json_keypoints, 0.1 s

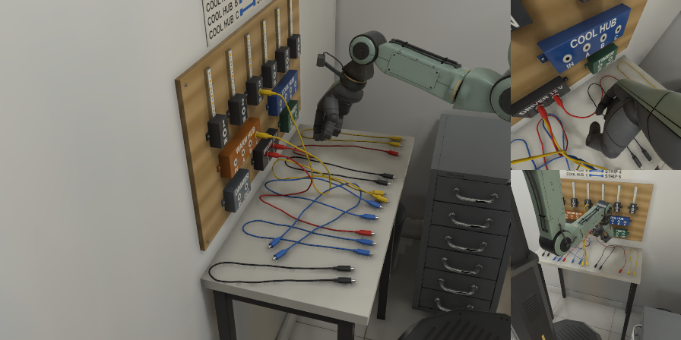R 498 115 118, -11 59 -80, 71 -52 -48, 7, tips 22 38 129, 24 76 130, 8 52 89, -14 48 79. Base. Camera -223 1052 780, 61 -59 -53, -72 -69 -6
{"arm": {"points": [511.4, 44.5, 213.5, 488.1, 122.4, 124.3, 507.3, 108.3, 111.1], "thumb": [22.1, 37.6, 128.7], "index": [23.5, 75.7, 130.4], "middle": [7.9, 52.1, 88.5], "ring": [-13.6, 48.4, 79.2]}, "base": [0.0, 0.0, 0.000]}

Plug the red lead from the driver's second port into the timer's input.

{"arm": {"points": [515.0, 21.4, 209.6, 477.5, 94.2, 120.9, 499.3, 85.0, 108.2], "thumb": [21.7, 37.9, 128.6], "index": [23.4, 74.9, 129.7], "middle": [7.8, 52.6, 88.9], "ring": [-13.6, 48.7, 78.8]}, "base": [0.1, 0.0, 0.000]}
